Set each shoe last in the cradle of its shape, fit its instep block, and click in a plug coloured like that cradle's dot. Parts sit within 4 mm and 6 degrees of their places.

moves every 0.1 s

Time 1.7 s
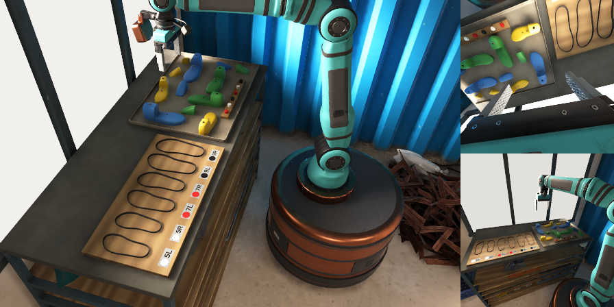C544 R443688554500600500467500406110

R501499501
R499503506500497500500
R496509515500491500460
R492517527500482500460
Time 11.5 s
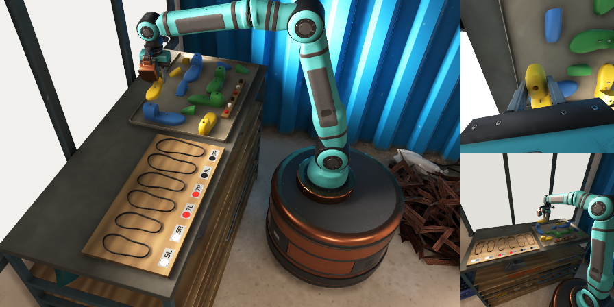C544 R423729582501600501599499485038

R503500415499518501500
R503504415499520501500
R503504415499522501500
R503504414499523500500
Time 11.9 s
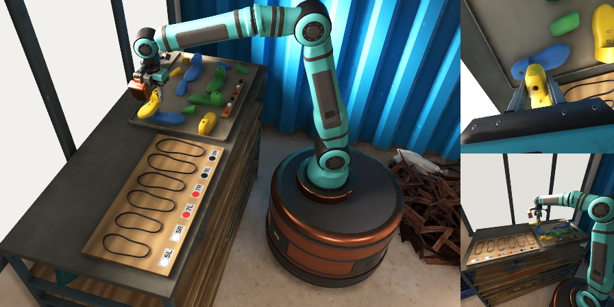C544 R424730557500600501594500466038

R502504415499524500500
R502504415499525500500
R502505416499526501500
R503504416499527501500
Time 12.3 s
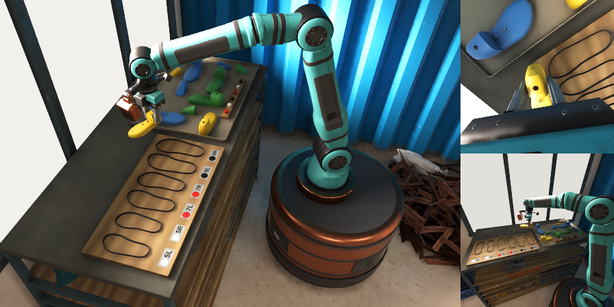C544 R426732525500600500579500438038

R503504416499527501500
R502504416499527500500
R502505415499527500500
R502505416499527500500
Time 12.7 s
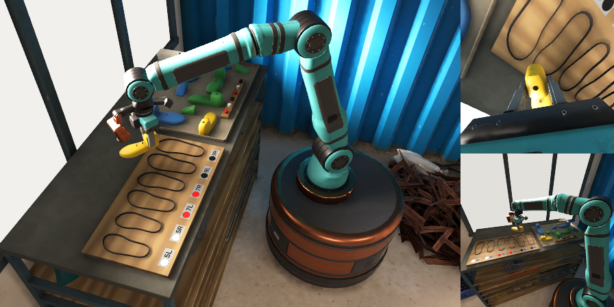C544 R427734497500600500556500417038

R503504416500527500500
R503504416500527500500
R502504415499526500500
R502505415499525501500
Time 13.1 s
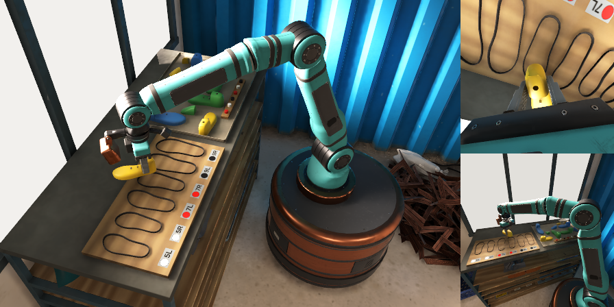C544 R428736469500600500528500404038

R502504416499524501500
R503504416499523500500
R503504416499522500500
R503504415499521500500
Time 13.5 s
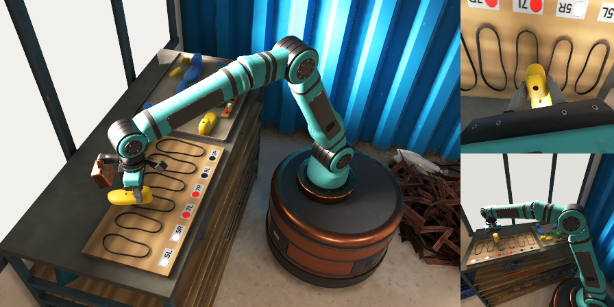C544 R429738441500600500502500400038

R503505415500519500500
R503508418500517500500
R503511425500514500500
R502514441499510500500
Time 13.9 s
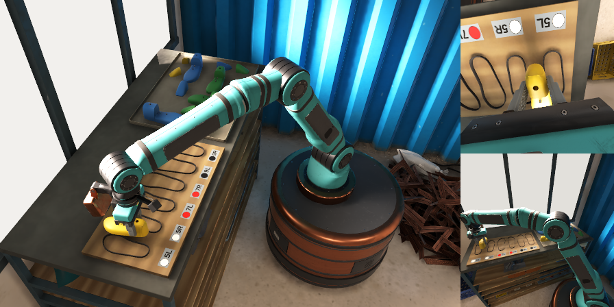C544 R430742414500600501482501402038

R502515460499507500500
R501511479
hold
hold
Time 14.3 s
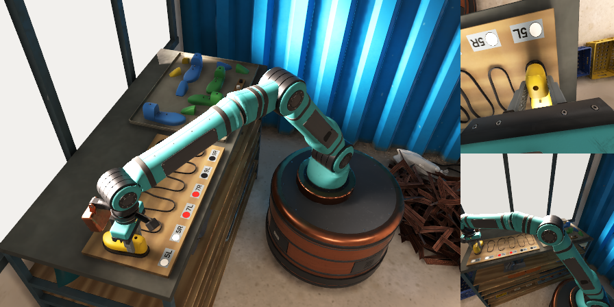C544 R430746406501600500478500402038

R501498500500500501500
hold
hold
hold
R501498501
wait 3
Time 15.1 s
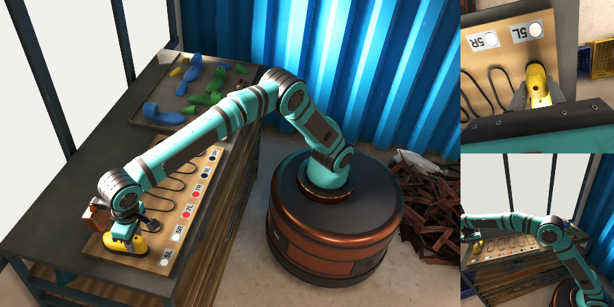C544 R430746406500600500478500402038

R501500501
R501503501
R501506501
R502507501
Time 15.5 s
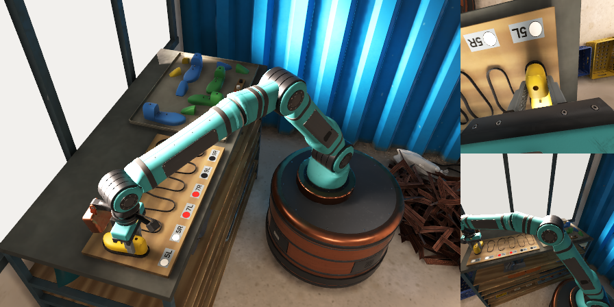C544 R430747406500600500478500402038

R502507501
R502506501
hold
hold
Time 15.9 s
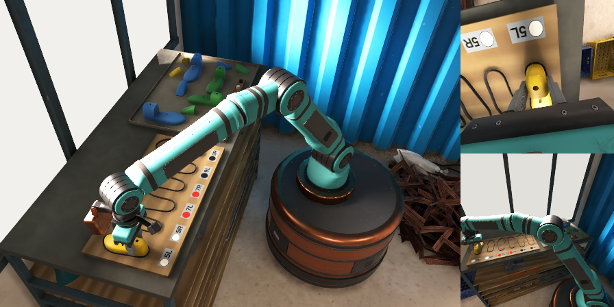C544 R430750406500600500478500402038

hold
R501499500500500500514
hold
hold
R501499501
